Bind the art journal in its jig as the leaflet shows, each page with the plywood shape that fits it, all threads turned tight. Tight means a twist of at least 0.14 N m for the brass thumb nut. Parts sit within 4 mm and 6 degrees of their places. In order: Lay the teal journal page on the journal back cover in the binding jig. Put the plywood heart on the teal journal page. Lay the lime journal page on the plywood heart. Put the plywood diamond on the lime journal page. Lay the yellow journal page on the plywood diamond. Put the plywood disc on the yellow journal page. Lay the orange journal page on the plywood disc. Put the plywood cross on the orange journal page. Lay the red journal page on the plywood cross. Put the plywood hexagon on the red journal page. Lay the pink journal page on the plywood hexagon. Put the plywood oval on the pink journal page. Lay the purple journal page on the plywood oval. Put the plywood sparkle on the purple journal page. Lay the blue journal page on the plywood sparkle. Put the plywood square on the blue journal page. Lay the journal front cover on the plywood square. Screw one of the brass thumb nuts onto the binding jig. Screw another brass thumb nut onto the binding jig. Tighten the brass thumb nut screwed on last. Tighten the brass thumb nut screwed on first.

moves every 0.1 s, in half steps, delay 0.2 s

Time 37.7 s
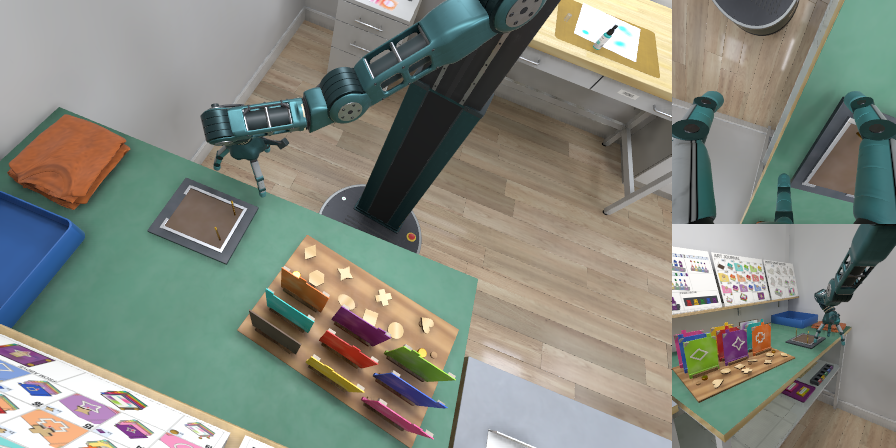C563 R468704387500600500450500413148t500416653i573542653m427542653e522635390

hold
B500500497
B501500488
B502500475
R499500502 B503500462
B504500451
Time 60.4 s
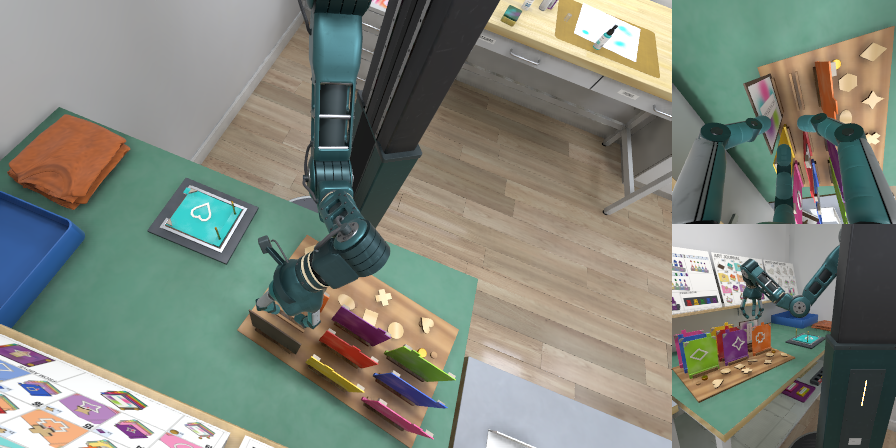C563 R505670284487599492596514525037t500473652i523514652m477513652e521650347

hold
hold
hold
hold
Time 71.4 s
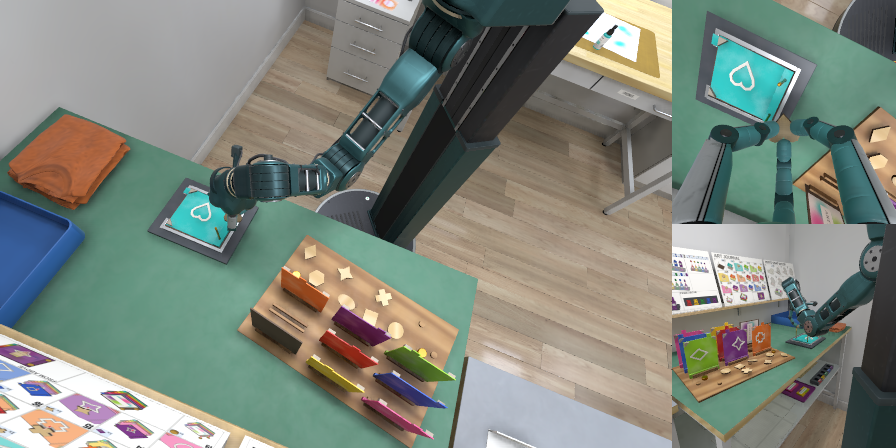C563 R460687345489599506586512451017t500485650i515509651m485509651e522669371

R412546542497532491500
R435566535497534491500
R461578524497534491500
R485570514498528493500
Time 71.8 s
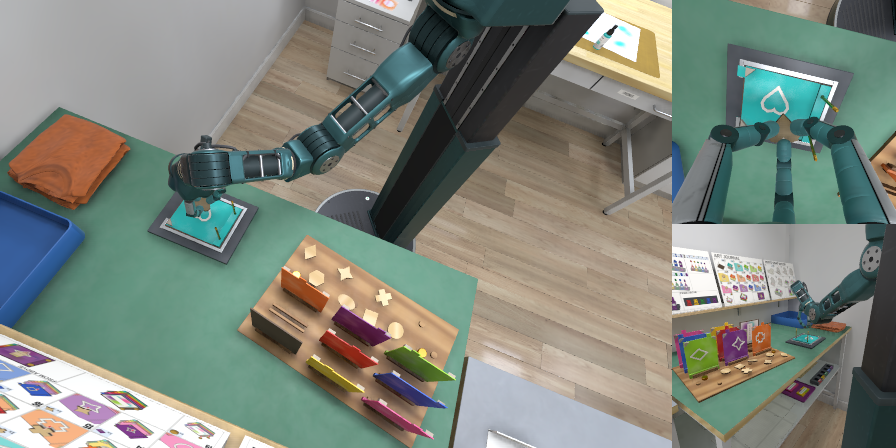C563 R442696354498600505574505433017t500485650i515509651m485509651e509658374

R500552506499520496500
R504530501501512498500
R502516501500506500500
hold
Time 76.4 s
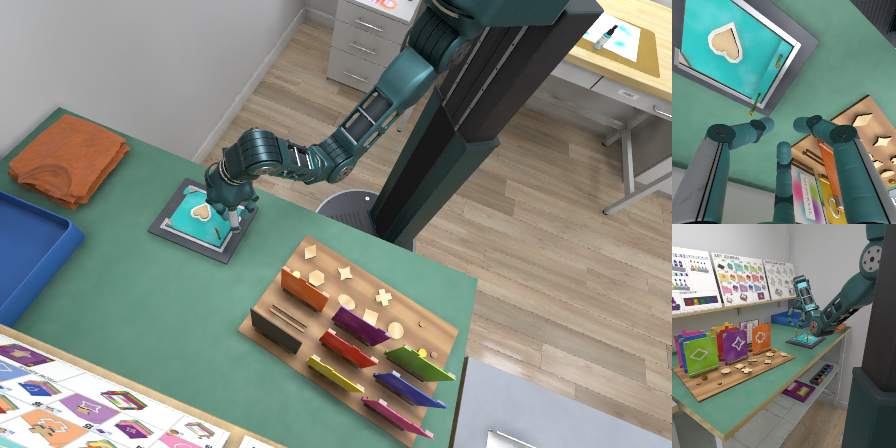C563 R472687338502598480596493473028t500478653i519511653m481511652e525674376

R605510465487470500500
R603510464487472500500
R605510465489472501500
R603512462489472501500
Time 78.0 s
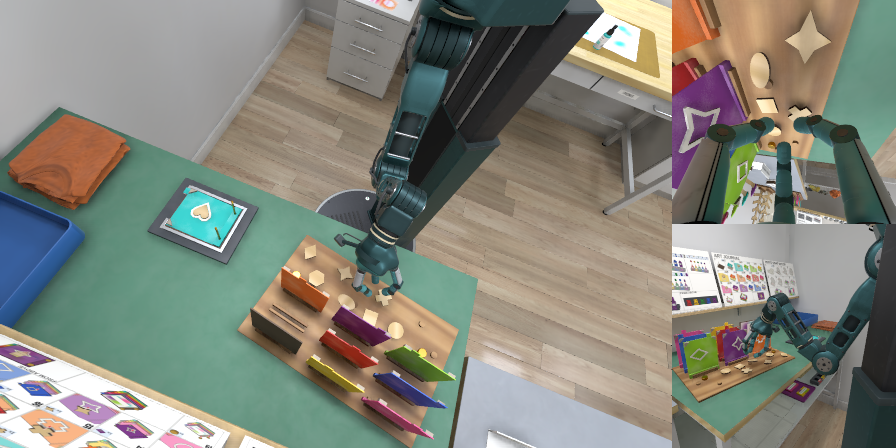C563 R556699302524590464584500554028t500478653i519511653m481511652e564691381

R537512455496482499500
R516506474496492499500
hold
hold
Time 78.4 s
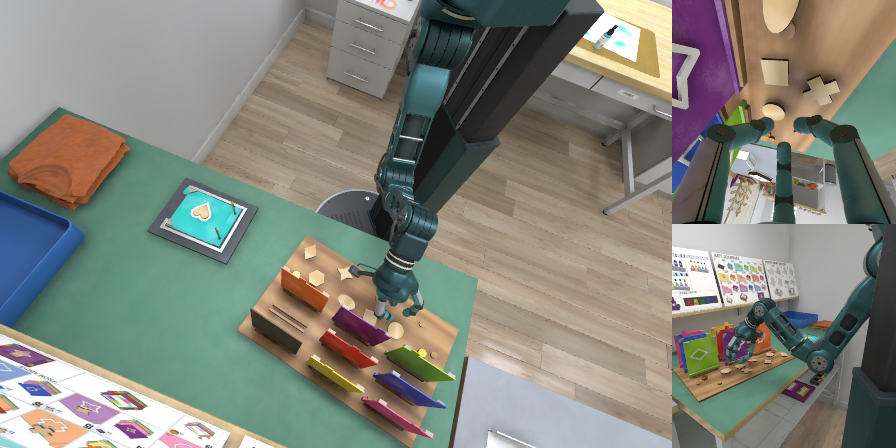C563 R565701292529589465576501565028t500478653i519511653m481511652e566689377

hold
hold
hold
R500494500
R500482500e499484498
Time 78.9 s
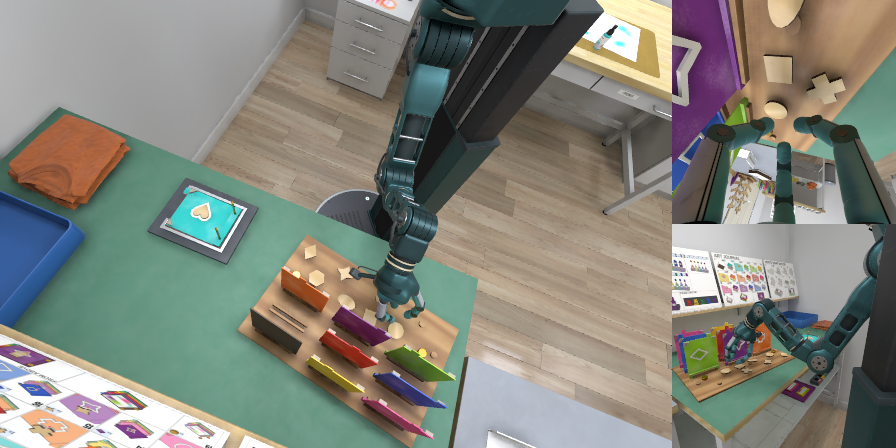C563 R564701292529589464576501565028t500478653i519511653m481511652e566689377

R500470500e500468500
R500460500e500456500
R499452502e499454498
R500444500e498452491
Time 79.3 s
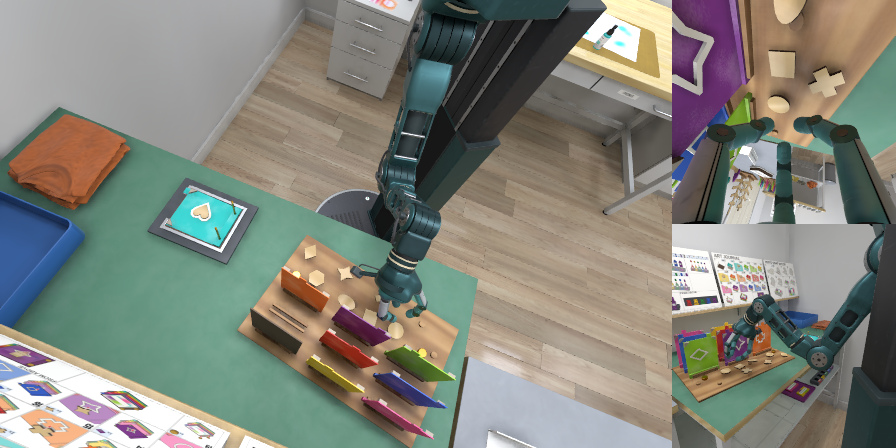C563 R564695292529589464576501565028t500478653i519511653m481511652e566684377

R500448500e500454494
R500454500e499456498
R500456500e500456500
R500456500e500456500
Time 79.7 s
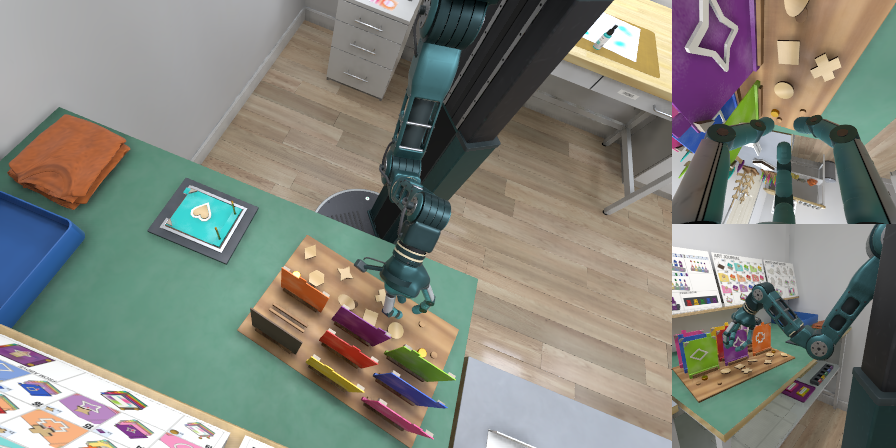C563 R564685292529589464576501565028t500478653i519511653m481511652e566674376

R500458500e500456500
R500458500e500456500
R500458500e500456500
R500458500e500456500
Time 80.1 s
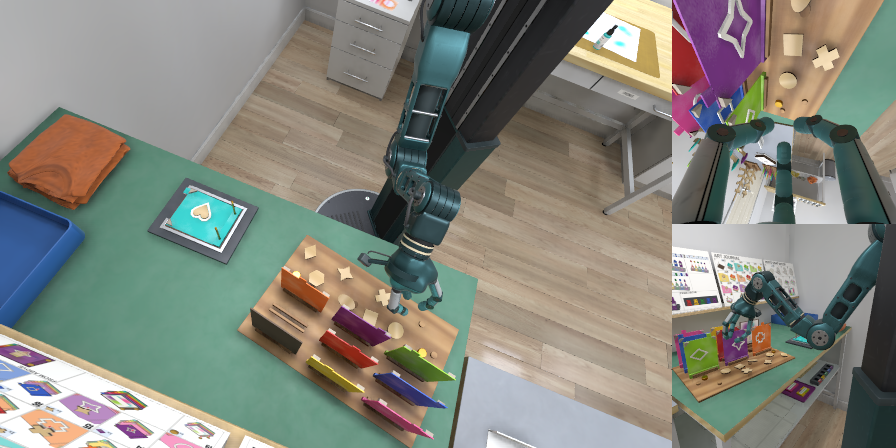C563 R564676292529589464576501565028t500478653i519511653m481511652e566665376

R500456500e500456500
R499456502e498456499
R500456500e500456500
R500458500e500456500
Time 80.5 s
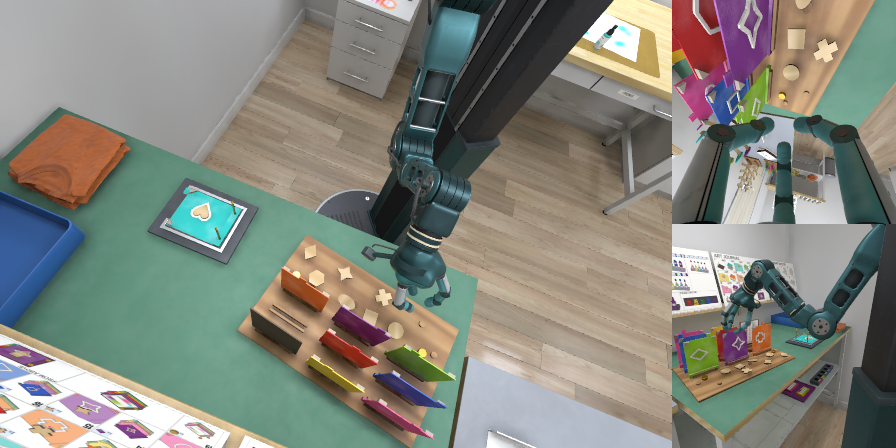C563 R564667292529589464576501565028t500478653i519511653m481511652e566656376

R500458500e500456500
R500464500e499458504
R500474500e500464506
hold
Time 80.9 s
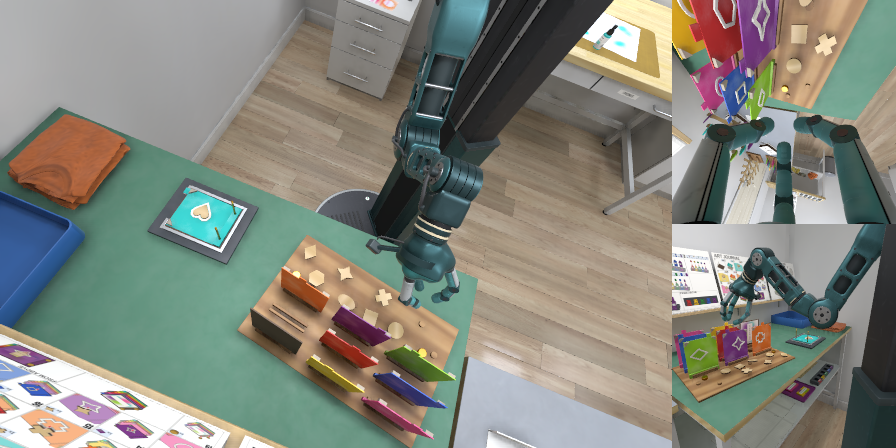C563 R564658292529589464576501565028t500478653i519511653m481511652e566647377

hold
hold
hold
hold
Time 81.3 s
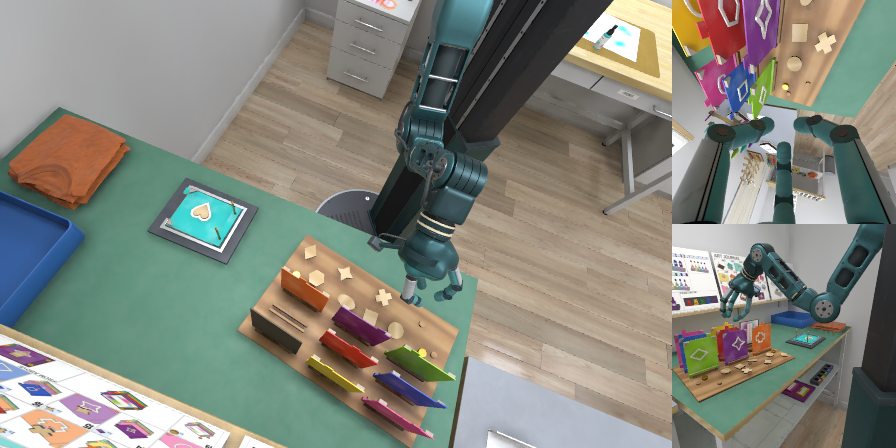C563 R564657292529589464576501565028t500478653i519511653m481511652e566645377

R510504482500492500500
R520512460501486498500
R528524433501478498500
R528534414500474500500
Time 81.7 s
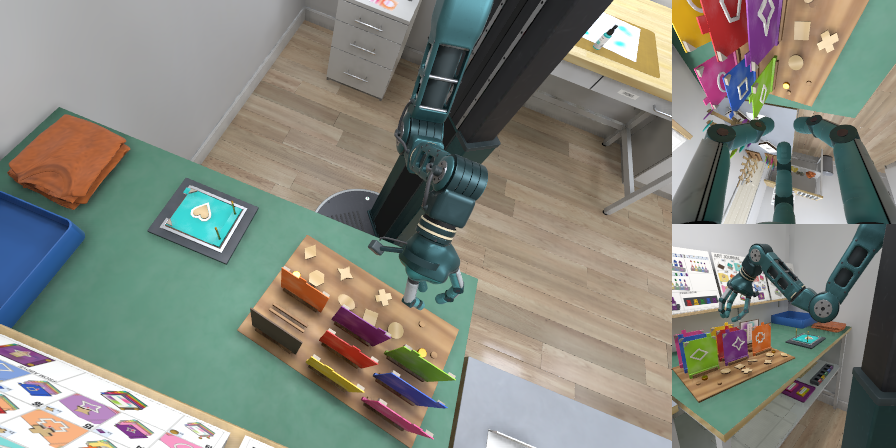C563 R566658289531589466573501569028t500478653i519511653m481511652e566644375

R523542404500472500500
R515546408498472499500
R507538429498480499500
R504526453498488499500
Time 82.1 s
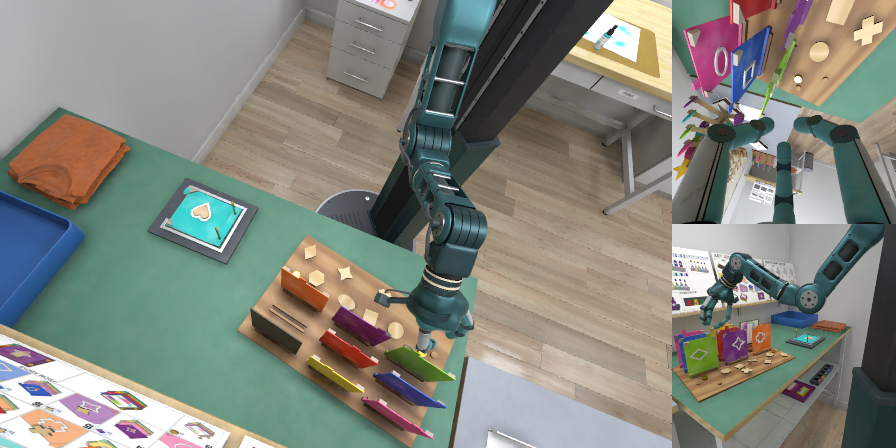C563 R572667270538589474558500582028t500478653i519511653m481511652e565636363

R501514475498494499500
R499508489498496499500
R499502496
hold
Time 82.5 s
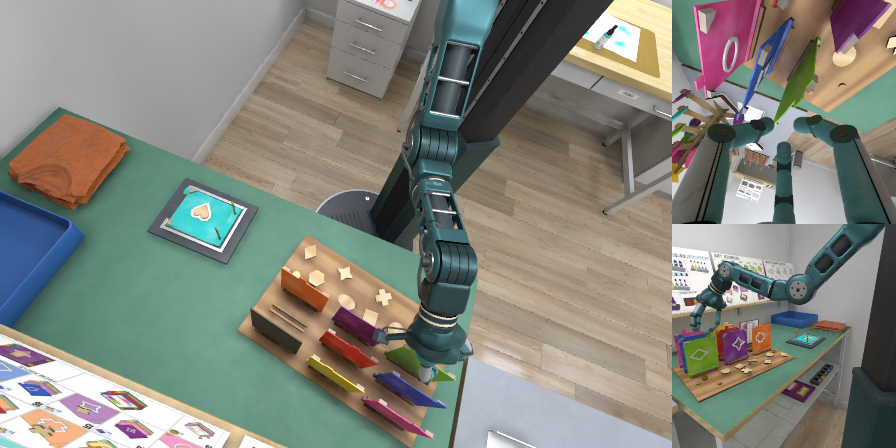C563 R572671264540588476552500585028t500478653i519511653m481511652e564632357

hold
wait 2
R501514502
R501528502
R501542502
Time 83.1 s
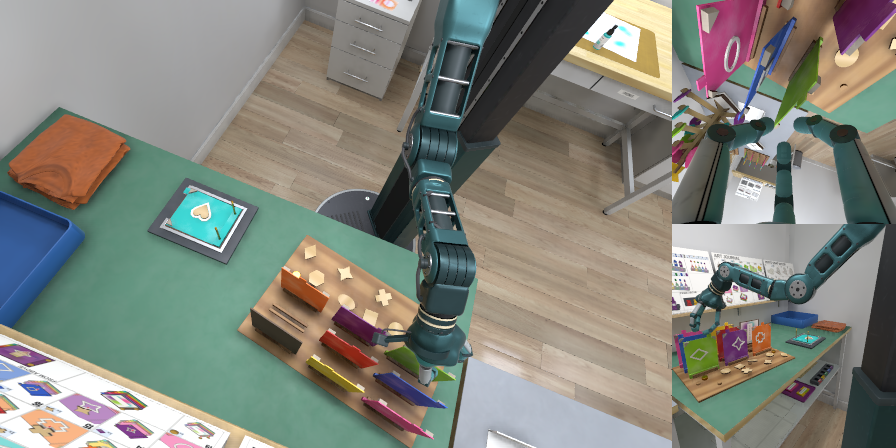C563 R572671263540588476552500585028t500478653i519511653m481511652e564632357

R500544500t500503500i497498500m501499501
R498540499t500505500i495497500m503498501
R496530499t500505500m504498500
R498518499t500505500i495497500m505497500
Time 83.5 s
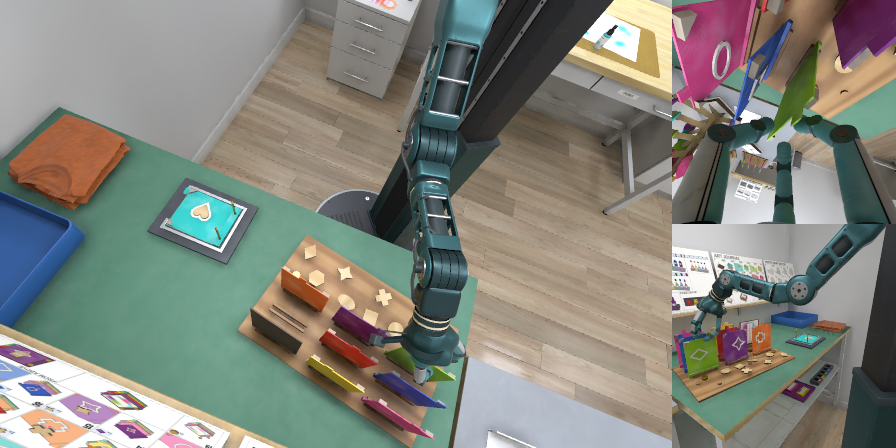C563 R572679264540588476552500585026t500479653i518510653m481511653e564633358

Rt500505500i495497500m505497500
R500500500t500505500i495497500m505497500
Rt500505500i495497500m505497500
Rt500505500i495497500m505497500
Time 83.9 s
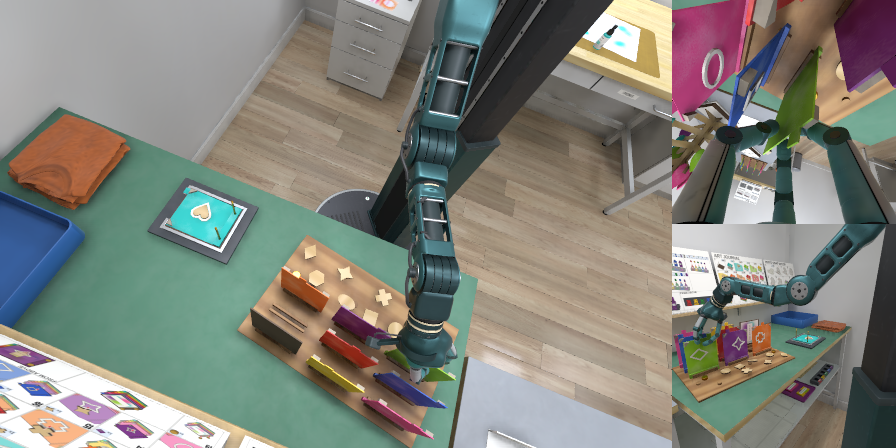C563 R572683264540588476552500585012t500486653i512507653m487508653e564633358

Rt500505500i495497500m505497500
Rt500500499i499500499m506497499
Rt500507496i491495494m508496495
Rt500518490i479488485m519489486
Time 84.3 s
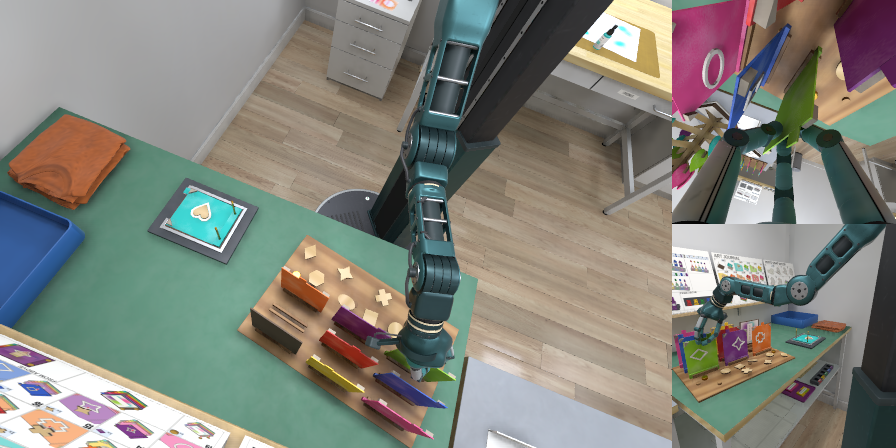C563 R572682263540588476552500585004t500489654i508505654m491505654e564633358

Rt500527483i470483475m528484476
Rt500528481i469482472m530483473
R500498500i470482473
R500490500m529483474
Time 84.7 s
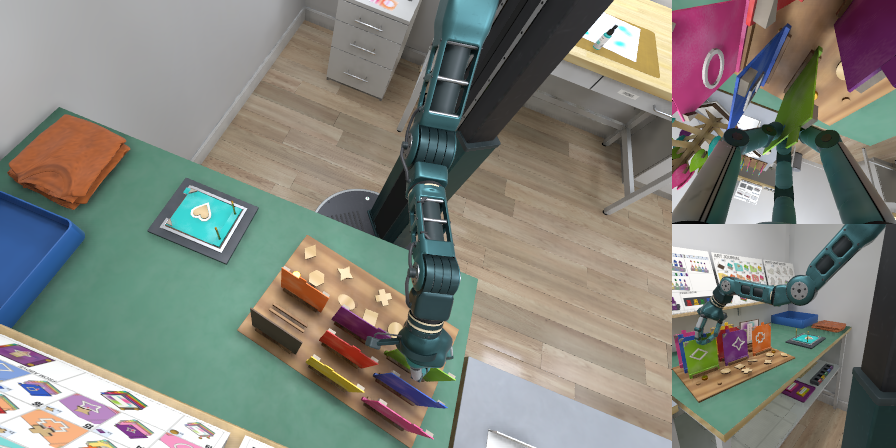C563 R572683263540588476552500585000t500491652i505503652m494503652e564633358

R500482500
R500476500
R500478500
R500486500
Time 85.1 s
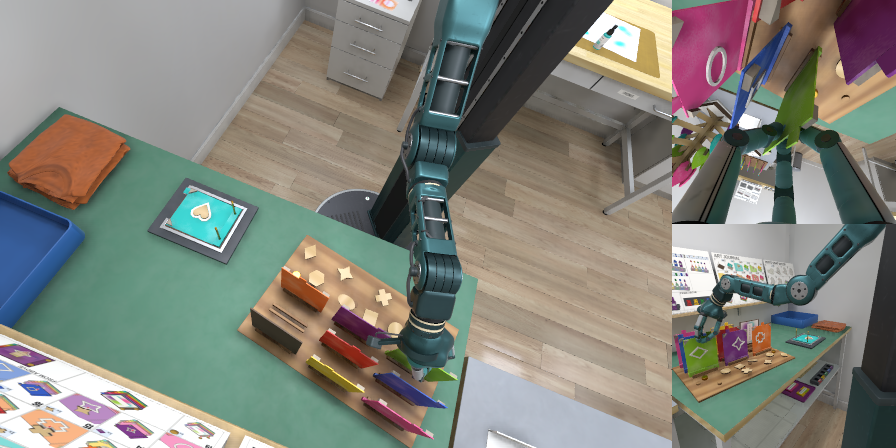C563 R572680263540588476552500585000t500491652i505503652m494503651e564633358

Ri471482474
Ri471482474m528483475
Ri471481474m528482475
Ri471481474m528482475
Ri471481474m528482475
R499496502500502500500i471481474m528482474
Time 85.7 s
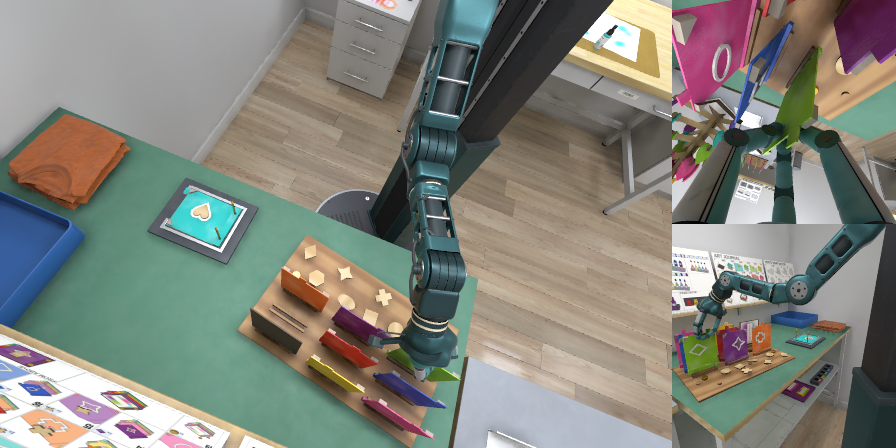C563 R572678263540588476552500585000t500491652i505503652m494503651e564632358

R501484502i471481474m528482474
R500470508501502496500i472481474m528482474
R496464522502508486500i472481474m528482474
R490470539505516476500i472481474m528482474
R479478554507520471500i472481474m528482474
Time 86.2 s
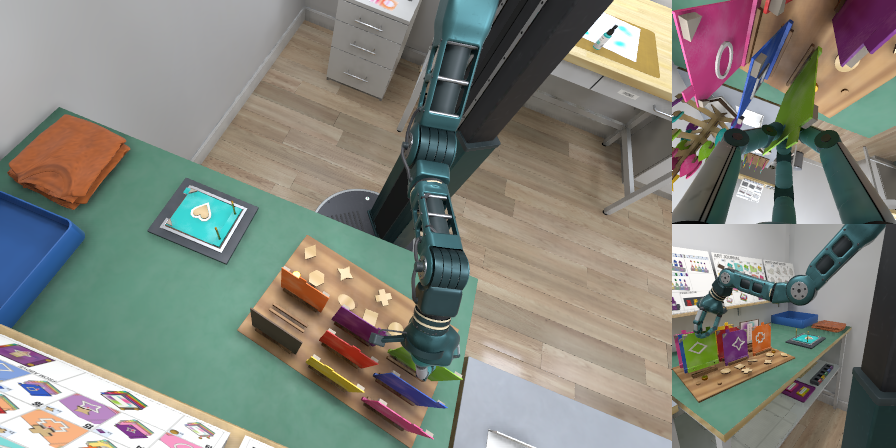C563 R572674264541588475554499584000t500491652i505503652m494503651e563633359

R470482566509522469500i472480474m527482474
R456490577510522467500i472480474m527482474
R447496584510522467500i472480474m527482475
R441504593510522467500i472480474m527481475
